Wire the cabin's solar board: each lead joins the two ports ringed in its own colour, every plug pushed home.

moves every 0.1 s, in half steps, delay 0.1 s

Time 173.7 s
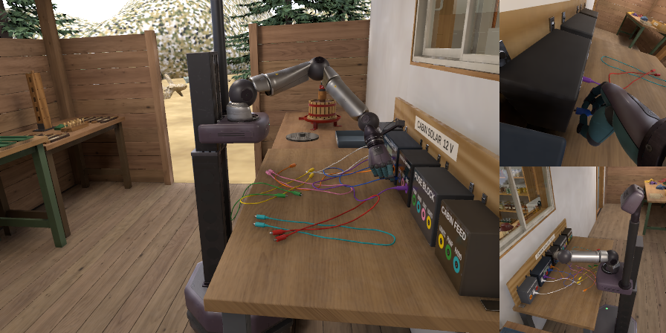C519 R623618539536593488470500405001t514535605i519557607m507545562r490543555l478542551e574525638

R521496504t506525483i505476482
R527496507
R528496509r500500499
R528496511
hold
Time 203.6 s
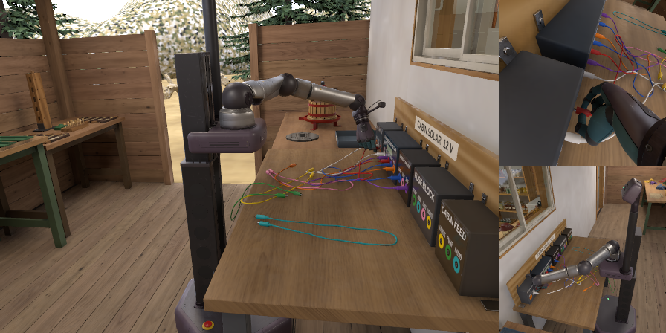C519 R639618634540591509473521406002t518534606i519558608m507545562r490543556l478542551e539541647

Rt503513493i501488493
R501496497t504515492i503487492
R503496498t505522486i505481487m500500501r500500501
R510496497t505526483i505477484
R516496495t505527482i506477483
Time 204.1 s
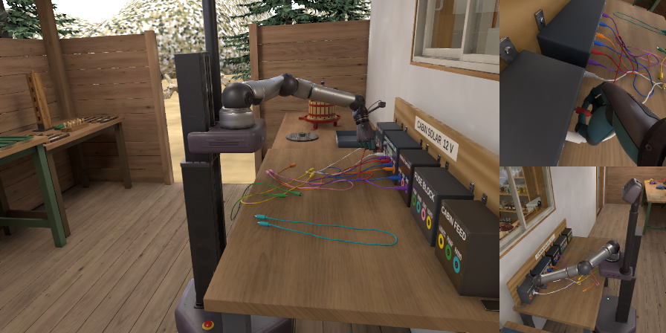C519 R640618634540591509473521406001t518535606i519557607m507545563r490543556l478542551e540541647

R523496491r500500499
R525494492
R523496496i506476482m500500499
R519496496t505525482
R517496497
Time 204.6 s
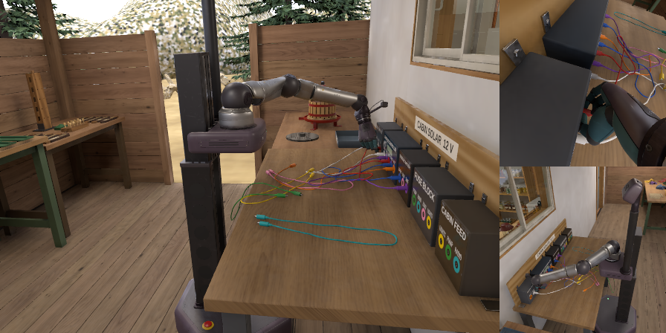C519 R642618634540591509473521406000t516536605i518558607m507545563r490543556l478542551e542542645

hold
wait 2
R505498497t504513493i503485492
R501498497t501500500i500499500
R499498498500500500500t500498500i500502500
Rt500496501i499504500
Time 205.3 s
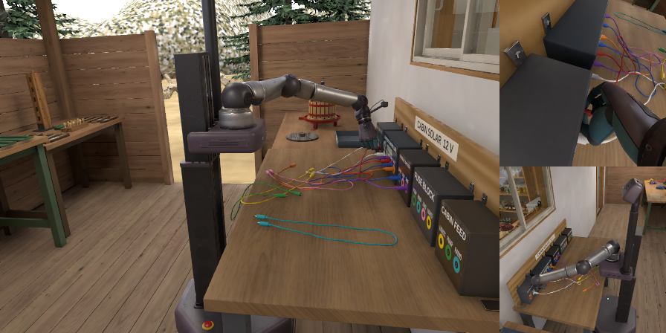C519 R642618634540591509473521406001t514536605i518559608m507545562r490543556l478542551e542542645

hold
R495496499
R481478500t501499500i500501500m500499502r500499502l500499501
R467460503500496500500t502499500m500499506r500498504l500498504
R442454512498478501500t503499500r500499503l501497504
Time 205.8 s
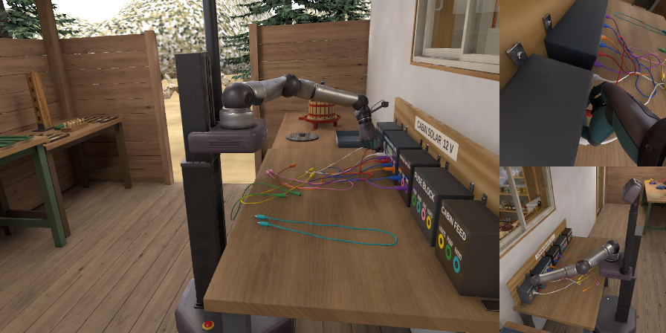C519 R642617634540591508472521406006t514532606i518563608m507544563r490543556l478542551e542541645

R420460518496460500500m500500506r500499506l501499505e397444557
R404476523494440501500t502499500m500500506e375440559
R399490526493426500500r500500504l500500503e369442551
R396500525491420501500m499500503r500500502e376434535
R397504527490418499500r500500502l500500502
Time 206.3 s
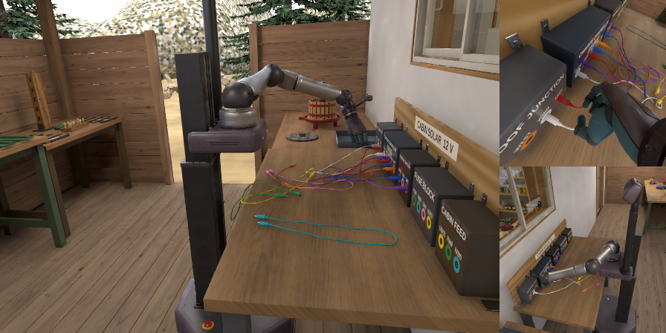C519 R627611638536592518501519402007t517531606i518563608m507543573r490541564l478539557e522529656

R395504528492416498500m500500501
R395504528492416498500r500499501l501500501
R395504528492416495500
R398506529492416495500
R398506529494416494500
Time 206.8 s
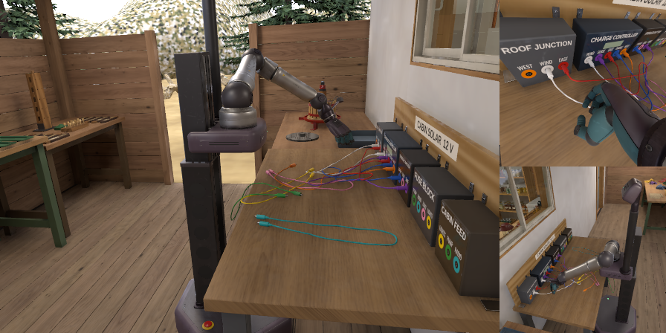C519 R605612645522593530557513419008t517531606i518563608m506543574r490540566l479539559e503511656

R399506530494416494500
R400504532496416493500
R400502535496416493500
R400502535498416492500
R398502536499416491500e552458439
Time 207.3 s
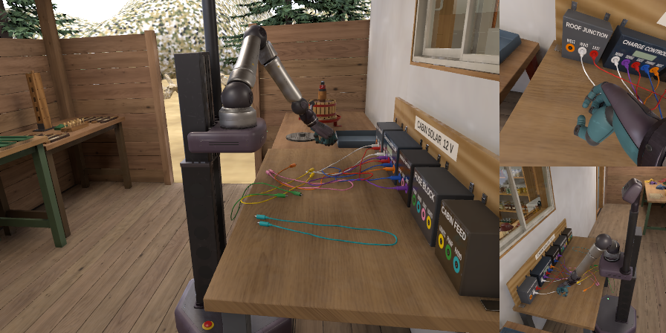C519 R584614651506594534593507465008t517531606i518563608m506543574r490540566l479539559e509489641

R400504535502416492500e546474452
R403504533503420493500e539484465
R416504527502430496500
R433502521502446496500
R461502512501466497500
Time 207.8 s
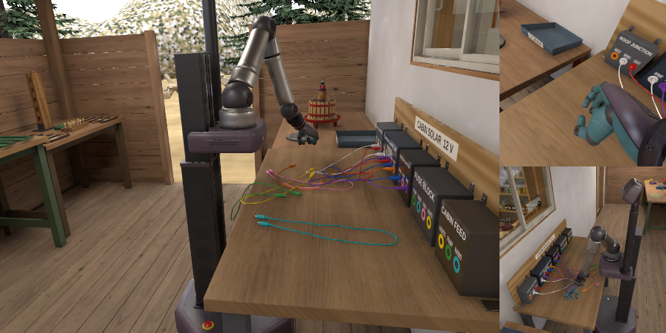C519 R564615659492594533598501522008t517531606i518563608m506543574r490540566l479539559e518483631

hold
hold
hold
hold
hold
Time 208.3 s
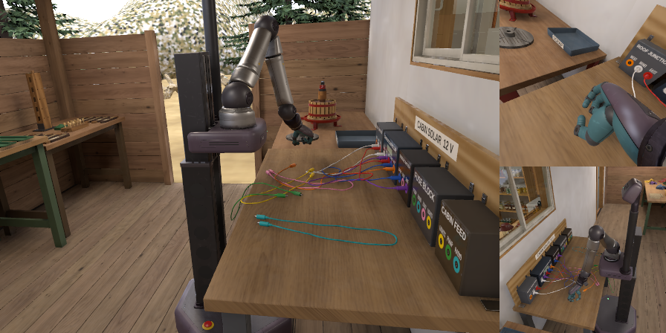C519 R559615661488594532593500536008t517531606i518563608m506543574r490540566l479539559e520482630

hold
R499500498
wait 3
B499498500
B496490500
B491479500
B486467500
R497496495 B482457500
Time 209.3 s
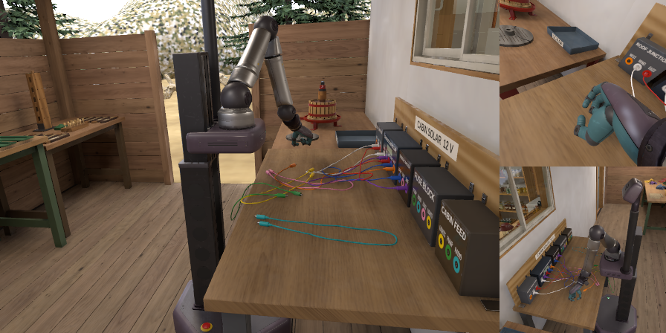C519 R557616657488594531593500536008t517531606i518563608m506543574r490540566l479539559e518482626

B479449500
B477444500
B475441499
B475440499
B475441500
